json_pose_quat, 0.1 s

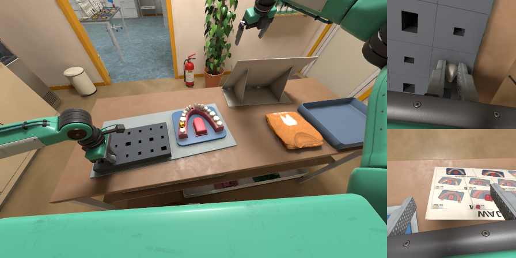R 821 -307 341, 42 -4 -91, 23 -96 15, 110. L 392 313 60, 1 0 -100, -98 -18 -1, 17. Base. Camera 131 -4 549, 62 -4 -78, -6 -100 0
{"right": {"position": [0.821, -0.307, 0.341], "rotation": [0.050, 0.968, 0.128, 0.212], "gripper": 0.110}, "left": {"position": [0.392, 0.313, 0.060], "rotation": [0.001, -0.769, 0.639, -0.004], "gripper": 0.017}, "base": [0.000, 0.000, 0.000]}

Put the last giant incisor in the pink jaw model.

{"right": {"position": [0.820, -0.307, 0.341]}, "left": {"position": [0.394, 0.310, 0.093], "rotation": [0.002, -0.769, 0.639, -0.005], "gripper": 0.000}}
